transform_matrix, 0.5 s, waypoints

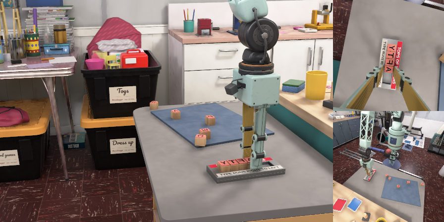R 851 -20 755, 0 0 -100, -11 99 0, 39. Base. Camera 466 -1060 1225, 14 95 -29, 99 -15 -2
matrix: -0.993 -0.114 0.001 0.851 -0.114 0.993 0.001 -0.020 -0.001 0.001 -1.000 0.755; gripper: 0.039
base: 0.000 0.000 0.000

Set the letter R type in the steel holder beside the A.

matrix: -0.989 -0.149 0.003 0.849 -0.149 0.989 0.001 -0.011 -0.003 0.000 -1.000 0.793; gripper: 0.048
